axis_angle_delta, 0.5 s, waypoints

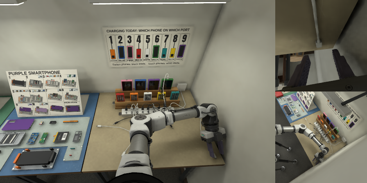R 496 -416 36, -69 -16 -70, 23 -97 0, 46. Base. Head -3 44. Camera 252 -4 723, 72 -3 -69, -5 -100 0

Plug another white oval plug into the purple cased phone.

position: 0.3 0.1 -2.2; rotation: -0.03 -1.00 -0.05 0.5; gripper: 2.6
base: 0.0 0.0 0.0
